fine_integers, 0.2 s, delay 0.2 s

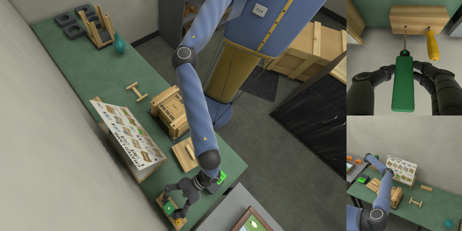R 1166 -24 234, 72 -32 -62, 41 91 0, 36, tips 0 -30 176, 15 28 177, -15 30 178. Base. Camera 1121 -84 1059, -40 -15 -90, -47 88 6
116595,-2354,23411,4701,21943,-2296,3612,0,-2959,17598,1517,2832,17726,-1517,2974,17752,0,0,0

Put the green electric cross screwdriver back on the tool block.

116662,-2510,20338,4891,22074,-2350,2141,0,-888,16824,1517,1077,17173,-1517,1247,17233,4,-2,-2
